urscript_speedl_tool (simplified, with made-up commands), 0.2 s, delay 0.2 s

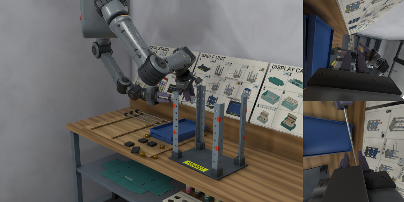R 183 546 1912, 28 87 41, 48 -50 72, 30. L 81 582 2007, 83 0 -55, 0 -100 0, 18. Base. Camera 754, 0 28 96, 100 1 0

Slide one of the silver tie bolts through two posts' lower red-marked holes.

right: speedl(in_tool([0.002, -0.004, -0.024, 0.00, 0.00, 0.00]), a=5)
right: rq_move(174)
left: speedl(in_tool([0.000, 0.000, 0.000, 0.00, 0.00, 0.00]), a=5)
left: rq_move(255)
set_base([0.000, 0.000, 0.00])
